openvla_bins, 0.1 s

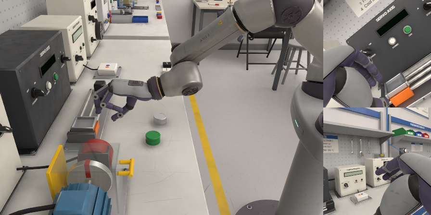R 254 -299 1002, -81 56 17, -48 -80 35, 106, tips 16 -12 136, 28 115 137, 6 116 138, -18 116 134. L -156 13 790, -58 71 40, 82 51 28, 33, tips 17 -27 137, 25 -76 138, 6 -76 138, -11 -31 88. Camera 1298, 2 -87 -49

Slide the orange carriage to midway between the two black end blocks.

128 128 128 128 128 128 255 128 128 128 128 128 128 128 128 128 128 128 128 123 128 132 128 128 128 79 128 128 128 128 128 128 128 128 128 128 128 128
